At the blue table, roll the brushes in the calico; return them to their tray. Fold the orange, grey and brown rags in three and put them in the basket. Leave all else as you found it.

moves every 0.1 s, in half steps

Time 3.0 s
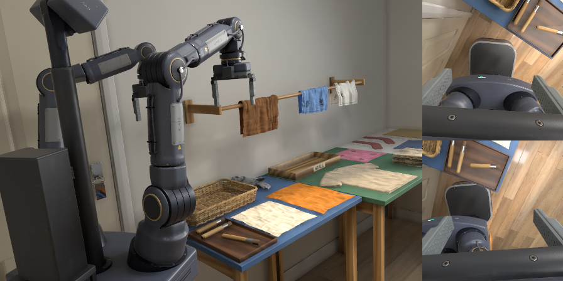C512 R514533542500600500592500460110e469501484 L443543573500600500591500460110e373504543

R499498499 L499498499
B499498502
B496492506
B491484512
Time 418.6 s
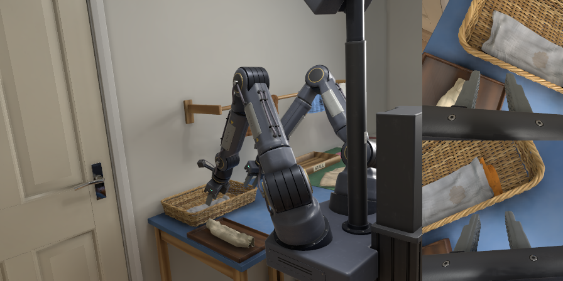C512 R528631627460582541588523541034e602523604 L486631592468582547555476580034e528516530

B498495500
B494485500
B489474500
L507496501 B484464501
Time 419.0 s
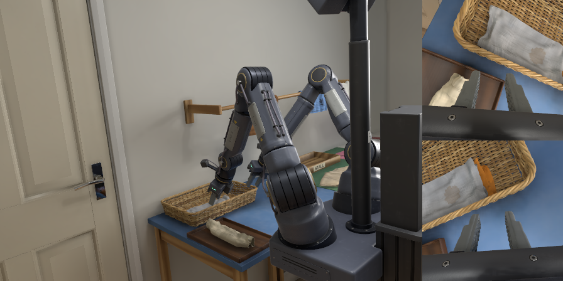C512 R533631629460582542589523541034e607523605 L491631594468582547555476580034e533516532

B480455501
B477448501
B475443500
B474440500
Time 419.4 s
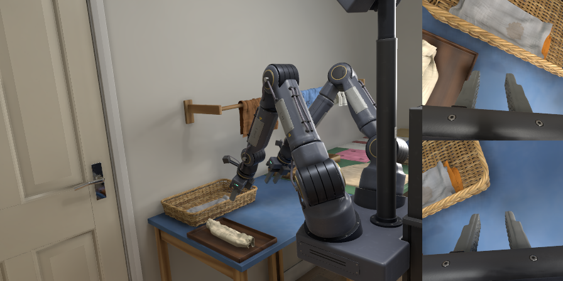C512 R555631635460582541588523541034e629523611 L513631600468582547555476580034e555516538

B472436500
B472437501
B473439501
B475443500
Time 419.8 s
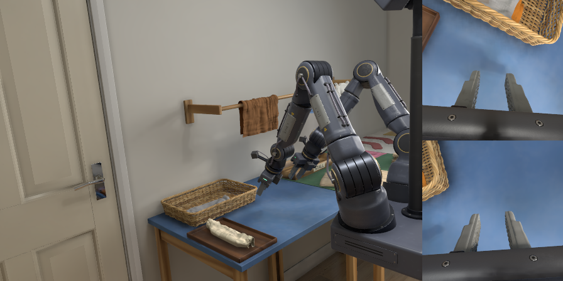C512 R583631643459582541588523541034e657523620 L541631608467582547555476580034e583516546

B478448500
B480454501
B484463501
B487472500
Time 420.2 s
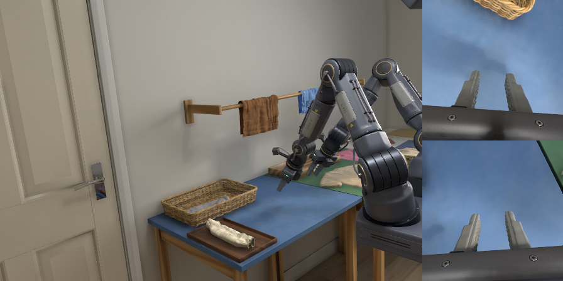C512 R603631649459582541588523541034e677523626 L562631614467582547555476580034e603516552

B492483500
hold
R497498497
hold
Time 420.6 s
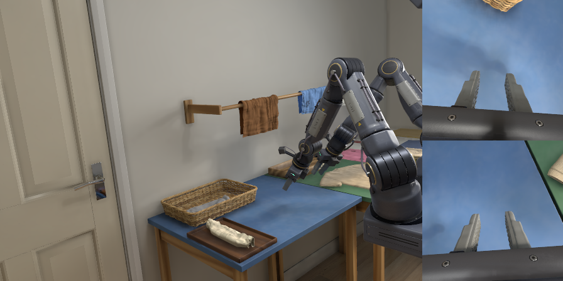C512 R607631650459582541588523541034e681523627 L566631615467582547555476580034e607516553

hold
hold
hold
hold
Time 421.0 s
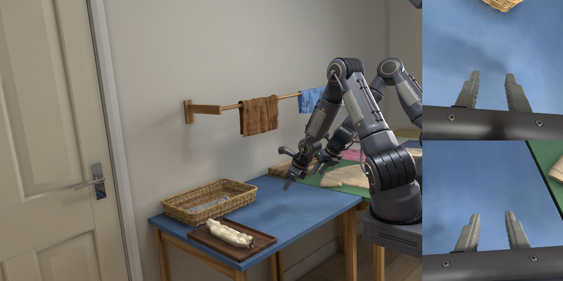C512 R607631650459582541588523541034e681523627 L566631615467582547555476580034e607516553

R500498500501500501500 L499498499
R496494504503504508500 L494494506510496501500
R490492510505510515500 L489490512517490502500
R485488516506514522500 L485488516524488504500
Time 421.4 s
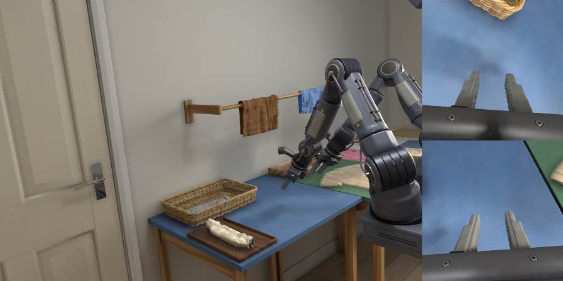C512 R606630652456578545588529538034e682524628 L564630617464578552552470580034e606516553

R482486519509514525500 L482486519527488504500
R481484520511514529500 L479484519531486502500
R481484520509514531500 L479482522534486502500
R479482522509514534500 L479482522534488502500
